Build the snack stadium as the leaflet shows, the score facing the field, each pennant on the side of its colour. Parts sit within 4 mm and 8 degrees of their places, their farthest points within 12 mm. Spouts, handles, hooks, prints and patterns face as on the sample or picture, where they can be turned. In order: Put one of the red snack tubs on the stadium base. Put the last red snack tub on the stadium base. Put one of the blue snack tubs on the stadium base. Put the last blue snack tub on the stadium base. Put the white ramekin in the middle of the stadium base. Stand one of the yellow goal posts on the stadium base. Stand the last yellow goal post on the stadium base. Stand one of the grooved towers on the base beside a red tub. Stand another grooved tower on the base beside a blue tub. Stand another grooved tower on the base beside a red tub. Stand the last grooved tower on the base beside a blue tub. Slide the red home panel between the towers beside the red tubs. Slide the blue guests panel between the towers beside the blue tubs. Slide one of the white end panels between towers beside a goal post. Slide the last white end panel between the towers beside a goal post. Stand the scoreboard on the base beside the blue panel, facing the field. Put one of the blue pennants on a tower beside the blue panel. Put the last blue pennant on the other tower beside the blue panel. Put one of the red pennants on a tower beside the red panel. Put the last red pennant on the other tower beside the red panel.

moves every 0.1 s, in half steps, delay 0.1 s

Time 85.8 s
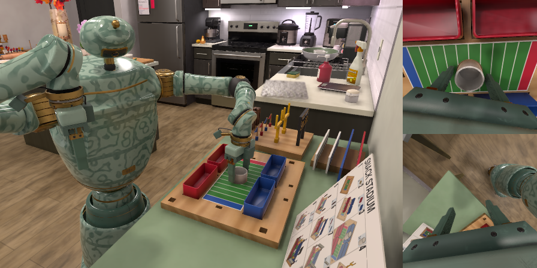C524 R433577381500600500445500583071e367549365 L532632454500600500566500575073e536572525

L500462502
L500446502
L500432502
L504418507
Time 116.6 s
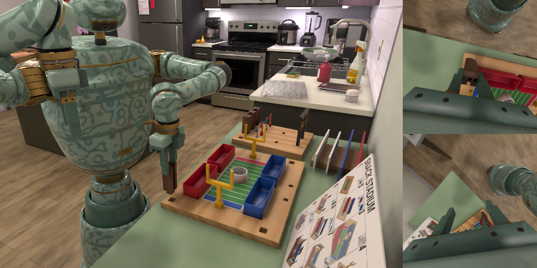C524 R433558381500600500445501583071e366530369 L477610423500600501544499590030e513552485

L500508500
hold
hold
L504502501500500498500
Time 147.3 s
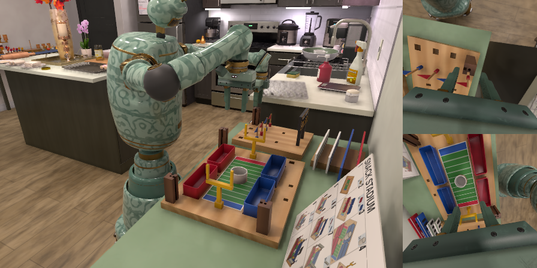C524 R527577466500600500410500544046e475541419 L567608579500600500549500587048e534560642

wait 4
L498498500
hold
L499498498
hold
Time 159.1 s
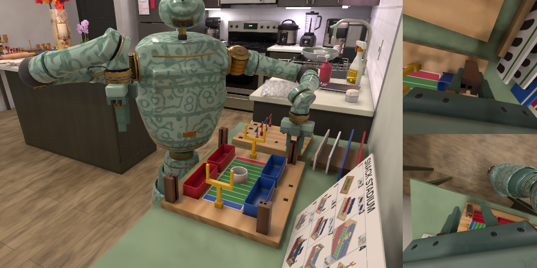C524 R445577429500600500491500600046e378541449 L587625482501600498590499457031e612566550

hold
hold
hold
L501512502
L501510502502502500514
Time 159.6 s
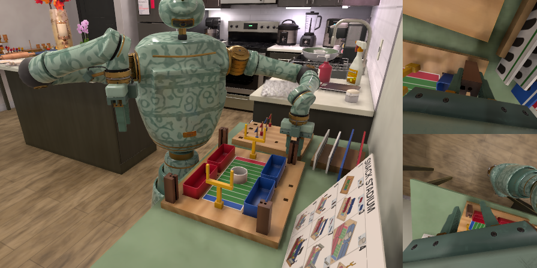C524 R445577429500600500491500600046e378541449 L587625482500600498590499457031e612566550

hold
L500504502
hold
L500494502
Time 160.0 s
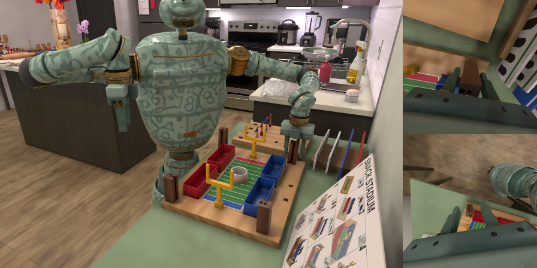C524 R446577429500600500491500600046e378541449 L587627483500600499590500456045e612567550

L500480500
L500464500
L500452500
L500446500
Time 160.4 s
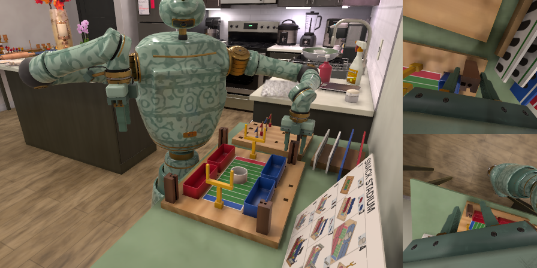C524 R446577429500600500491500600046e378541449 L587621483500600499590499456045e612565550

L500442500
L506442501500500498481
L538454503
L575472505502502500500
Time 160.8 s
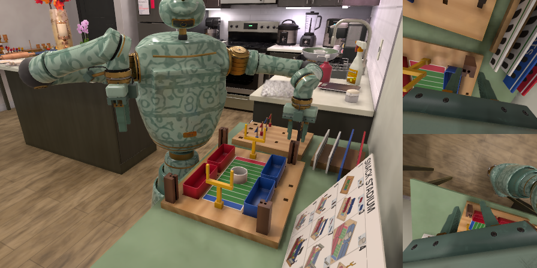C524 R445577429500600500491500600046e378541449 L588609483501600499590498456026e613560550

L600490505501504502500
L612502506500504500500
L618506507500504498500
L618506507500504498500
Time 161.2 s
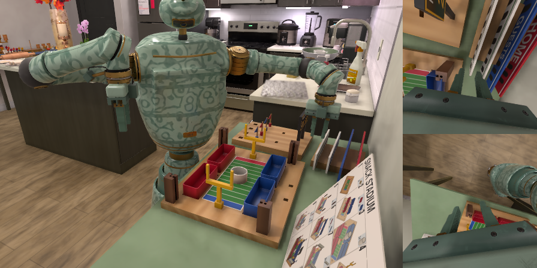C524 R446577429500600500491500600046e378541449 L610607484500600500589500454026e613558555

L618506505500504498500
L616506505500504498500
L616506505500504498500
L610508505499504498500
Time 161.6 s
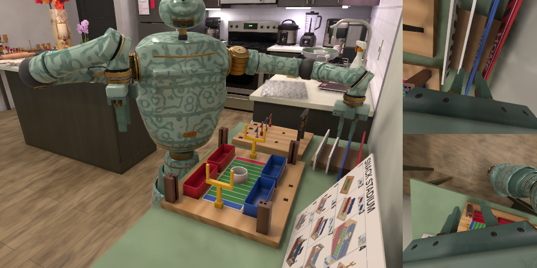C524 R446577429500600500491500600046e378541449 L636608485499600501587501451026e613559554

L585528505499504496500
L559544503
L531548501500502498500
L510540500
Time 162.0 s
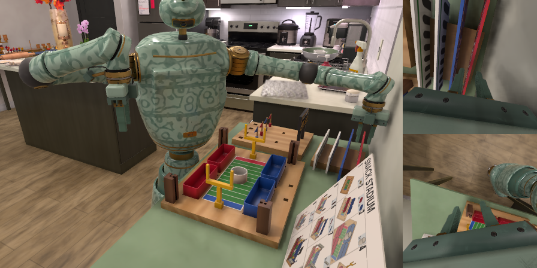C524 R446577429500600500491500600046e378541449 L652615486499600500586501449026e612562546

L502524500
hold
hold
hold
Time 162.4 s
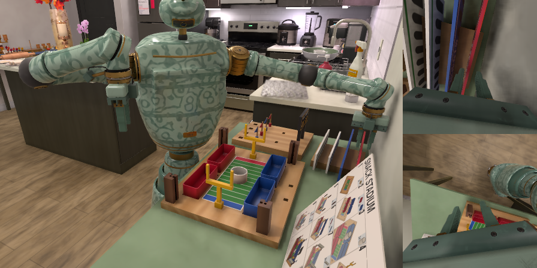C524 R446577429500600500491500600046e378541449 L653619486500600500586500449026e612564546

L496516501
L491532502
L493534503500498498500
L498526501500498498474
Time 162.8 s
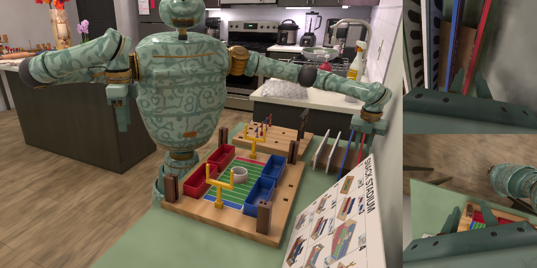C524 R446577429500600500491500600046e378541449 L652623486500600501586500449026e612565546

L500512502500500500500
L500502500
hold
L500498500
L500482500
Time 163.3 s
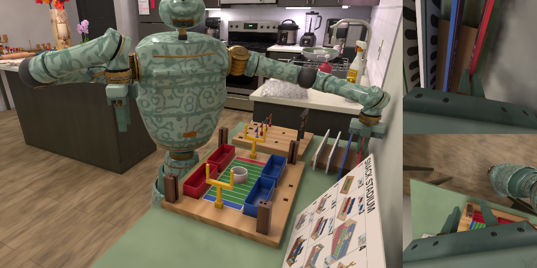C524 R445577429500600500491500600046e378541449 L652626486501600501586500449005e611567546

L500462500
L500444500
L498430500
L500410502
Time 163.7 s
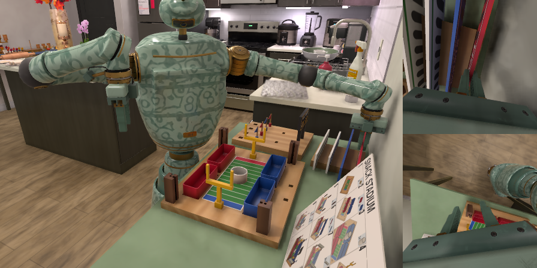C524 R446577429500600500491500600046e378541449 L652619486501600501586500449005e612564546

L498394500
L490386498
L478390497
L451402497
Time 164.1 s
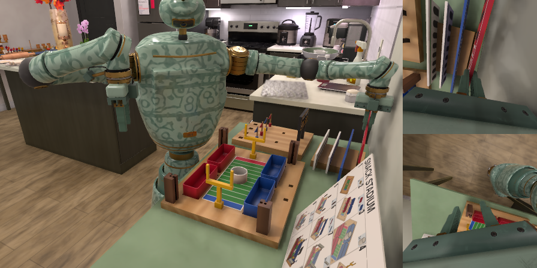C524 R446577429500600500491500600046e378541449 L651598486501600500586499449005e613557546

L422420492
L397452490501498502500
L382476487
L376494487501498502500
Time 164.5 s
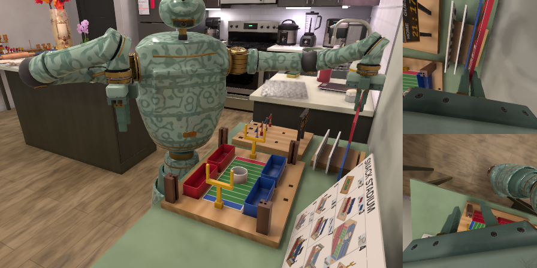C524 R446577429500600500491500600046e378541449 L636581484502600500587499450005e613551548

L374498487
L373500489501498504500
L372500486
L374500487501498502500
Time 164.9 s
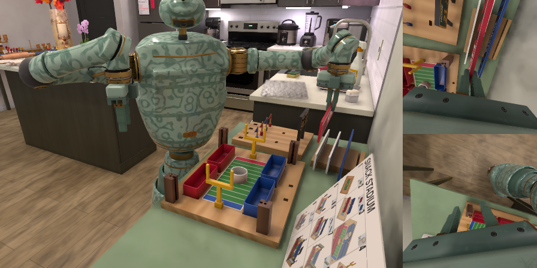C524 R446577429500600500491500600046e378541449 L610580481501600500587499451005e613549549

L374500487
L371500488500498502500
L373500489
L374500487501498502500
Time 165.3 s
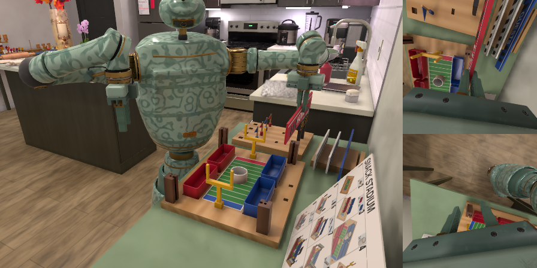C524 R446577429500600500491500600046e378541449 L583580478501600500588499453005e612546540

L372500486501498502500
L374500487
L376498487500498502500
L376498487e449486410
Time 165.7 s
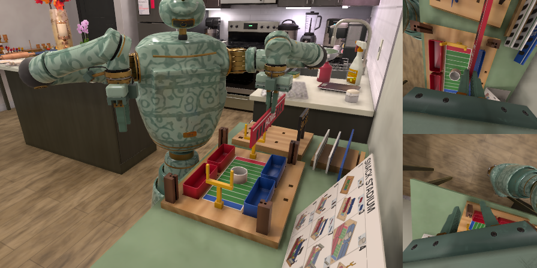C524 R446577429500600500491500600046e378541449 L556581475501600501589499454005e606541523

L373500489500498502500
L371500488
L374500487500498502500
L376504487e411486422
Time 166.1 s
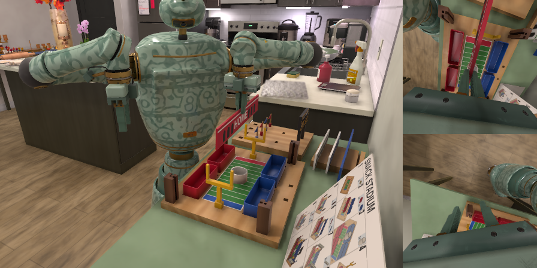C524 R446577429500600500491500600046e378541449 L530580472501600500590499455005e593537504

L381512491500498502500e410498430
L401526491e421518443
L427542495e444530460
L453554497
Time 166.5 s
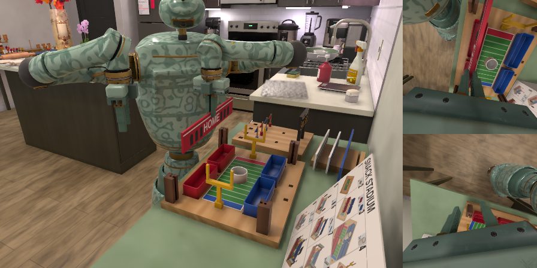C524 R445577429500600500491500600046e378541449 L506583469501600500590499457005e574536489

L471560499
L485556501
L493544503
L498524501
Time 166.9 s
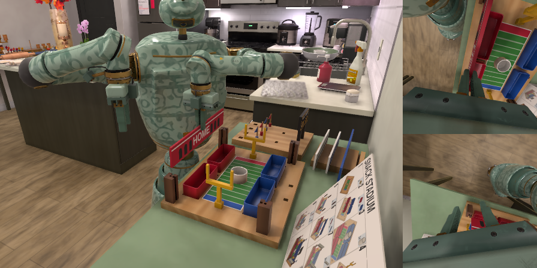C524 R445577429500600500491500600046e378541449 L499595468501600500590500457005e568544485

hold
hold
hold
L504504501500500502500
L506508499
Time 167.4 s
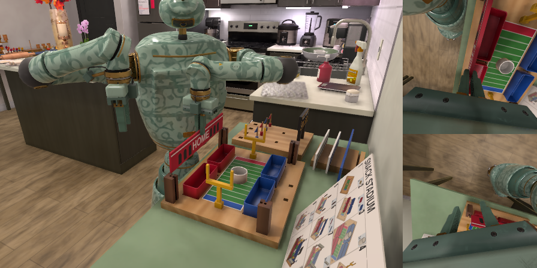C524 R445577429500600500491500600046e378541449 L499599468500600500590500457005e568546485

L504510499
L502510500498500500500
L500508502
L500508502
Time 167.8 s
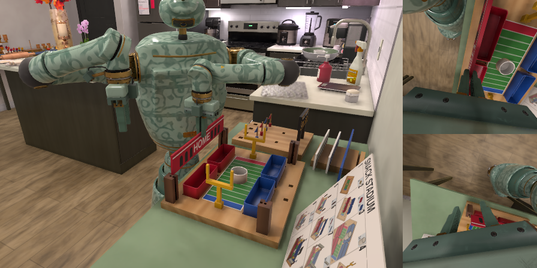C524 R445577429500600500491500600046e378541449 L500601468500600500590500457005e570549485

L500510502
L500510500
hold
L500500502
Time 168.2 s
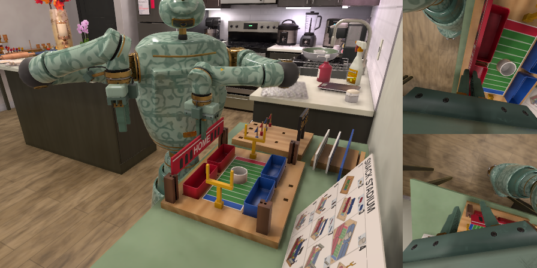C524 R445577429500600500491500600046e378541449 L500603468500600499590500457005e570550485

Le500508500
hold
hold
L500514502
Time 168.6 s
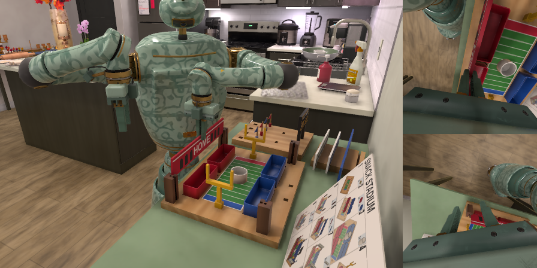C524 R445577429500600500491500600046e378541449 L500604468500600500590500457005e570551485

L500530502
L500540500
L500544500
L500544502
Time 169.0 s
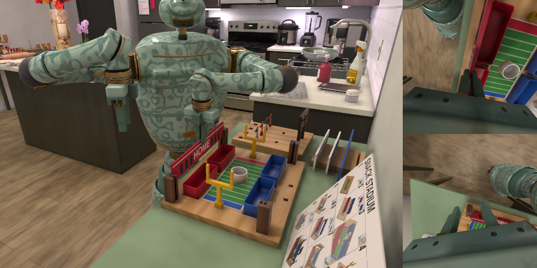C524 R445577429500600500491500600046e378541449 L500609468500600500590500457005e569556485

L500544502
L500540502e501540506
L500538502
L500528502
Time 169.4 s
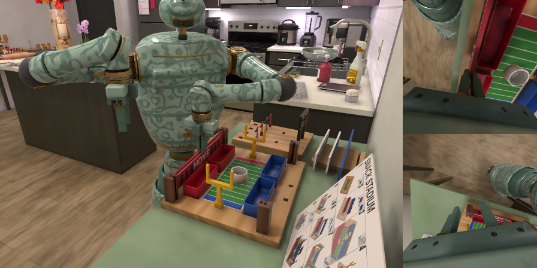C524 R445577429500600500491500600046e378541449 L500619468500600500590500457005e569564486

L500520502
hold
hold
hold
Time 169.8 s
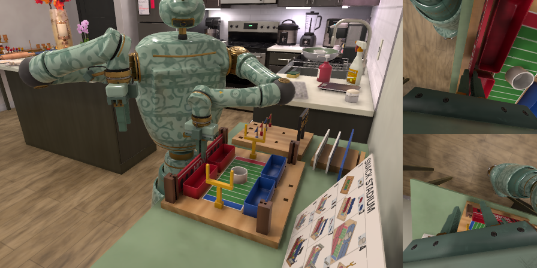C524 R445577429500600500491500600046e378541449 L500622468500600499590500457006e569566487

L500514502
hold
L500510502
L500506502502500500515
hold
L500504500
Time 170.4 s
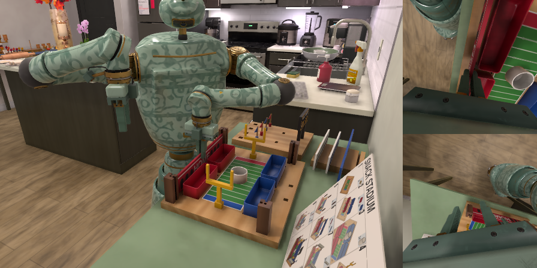C524 R445577429500600500491500600046e378541449 L500622468500600499590500457012e569566486

hold
L500494500
L500478500
L500460502
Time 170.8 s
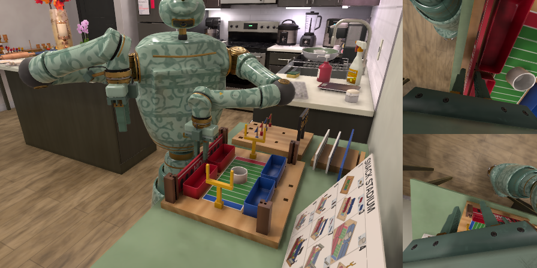C524 R445577429500600500491500600046e378541449 L500623468500600500590500457020e569567487

L501442502
L506428501
L526420504e525442508
L551422510500500500506e546448523
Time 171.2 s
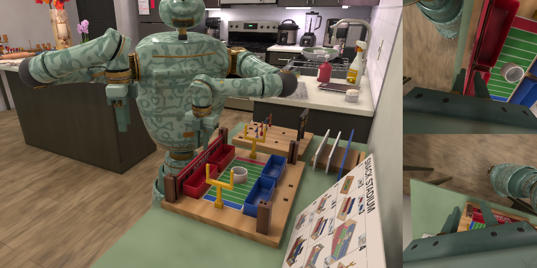C524 R445577429500600500491500600046e378541449 L500611468500600499590500457020e570557485

L583450513500502500500e572468544
L609480517e593494567
L623494520e596508582
L623496520502502500500
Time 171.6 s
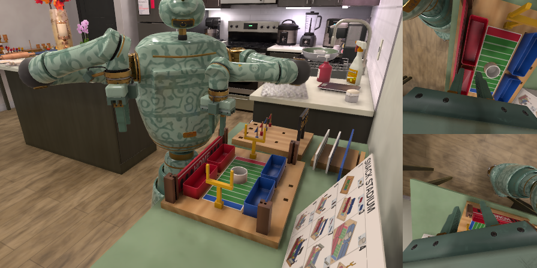C524 R445577429500600500491500600046e378541449 L517600471499600499590500456026e585550495

L621498520
L621498520500502498500
L621498520500502498500
L623498520500502498500
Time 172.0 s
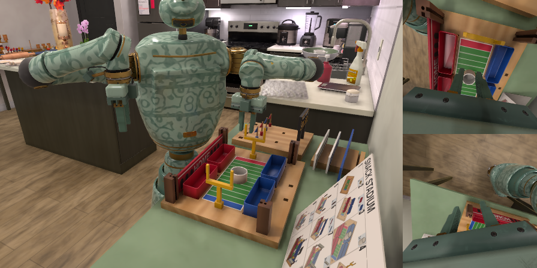C524 R445577429500600500491500600046e378541449 L543599475499600499589501455026e603551515

L623498520500502498500e538512599
L623498520500502498500
L623498520500502498500
L625496521500502498500
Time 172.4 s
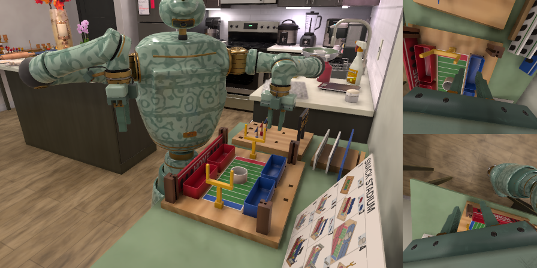C524 R446577429500600500491500600046e378541449 L569598479499600499588501453026e611553537

L623496520500502498500
L625498519
L623498518500502498500
L623498520
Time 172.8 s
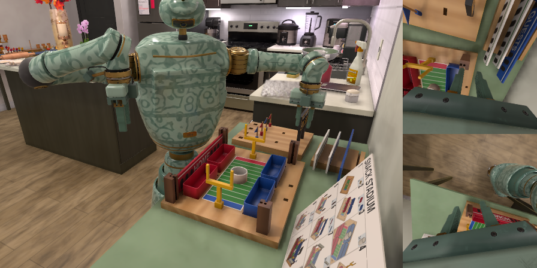C524 R446577429500600500491500600046e378541449 L595597483499600500588501452026e614553552

L625498521500502498500
L625500521500502498500
L617512519500502498500
L608528519
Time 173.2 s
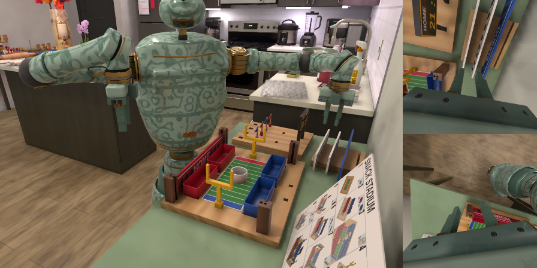C524 R446577429500600500491500600046e378541449 L621596488498600500587501451026e614553558

L583544515
L559558512501502496500
L536568506
L522572503
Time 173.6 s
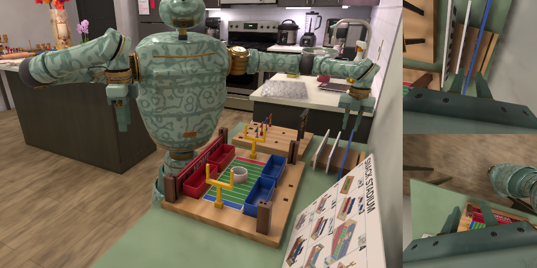C524 R446577429500600500491500600046e378541449 L640605491499600500586501450026e614556557

L510562502
L503546503
L500526502
hold
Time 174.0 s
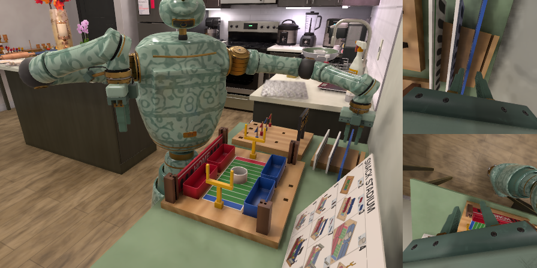C524 R446577429500600500491500600046e378541449 L643618491499600501586501449026e613559556

hold
hold
L497514503498500500500
L495530505
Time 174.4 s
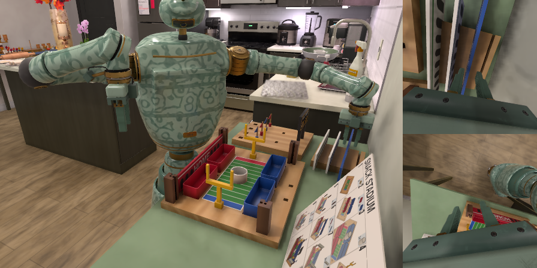C524 R446577429500600500491500600046e378541449 L642619491500600500586500449026e613560556

L495534505
L498526501
L500514502
hold
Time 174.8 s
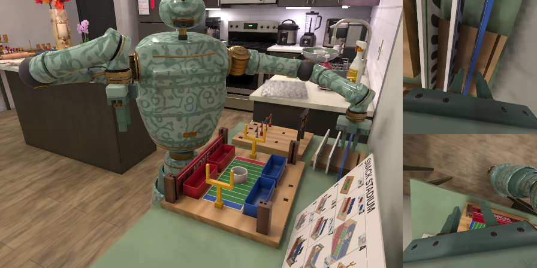C524 R446577429500600500491500600046e378541449 L642626492500600500586500449026e613561557

hold
L498498500500500498473
hold
L500500500
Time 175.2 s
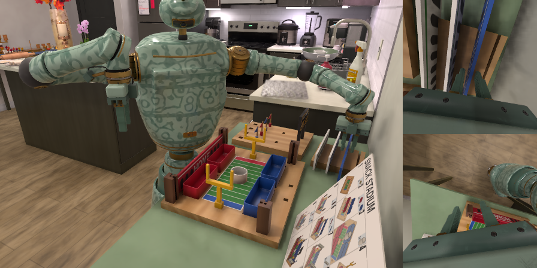C524 R446577429500600500491500600046e378541449 L642626492501600500586499449008e613561557

hold
L500496502
L500482502
L500464500
L497444495
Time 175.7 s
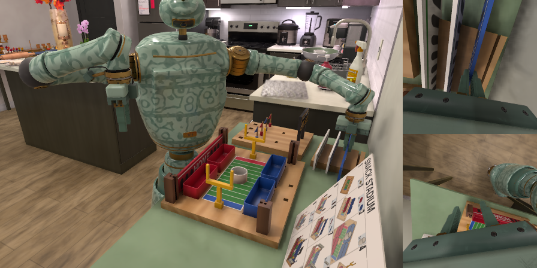C524 R446577429500600500491500600046e378541449 L642624492501600500586499449005e613561557

L493432488
L477426466
L462426444
L457432437
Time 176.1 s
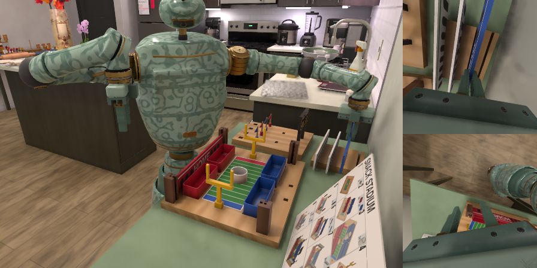C524 R446577429500600500491500600046e378541449 L639611488501600500586499449005e613558556

L460444441
L472474461
L485502478e498496483
L494508492
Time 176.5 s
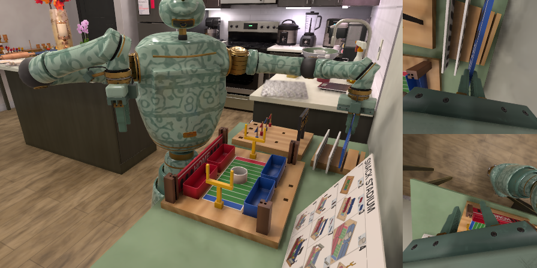C524 R445577429500600500491500600046e378541449 L631600477501600500586499449005e613556545

L497504497
hold
hold
L500498502 B500499499
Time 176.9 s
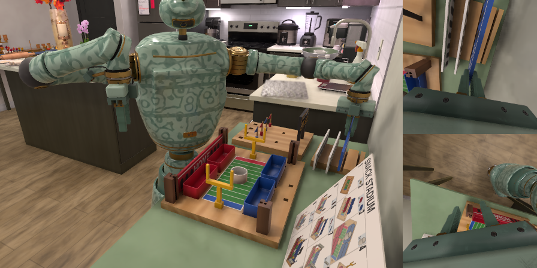C524 R446577429500600500491500600046e378541449 L631602475501600500586499449005e613556544

B497494493
B493485481
B488474467
B484466457
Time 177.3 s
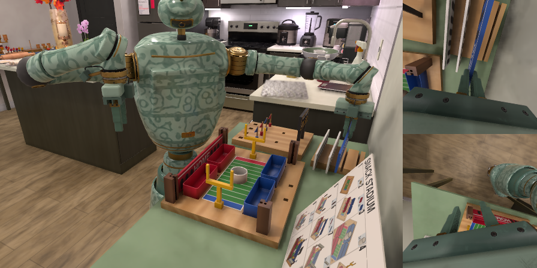C524 R440577430499600500494500600046e373541452 L626602472500600500585500447005e609556541

B481461450
B480460449
B481462451
B483466457
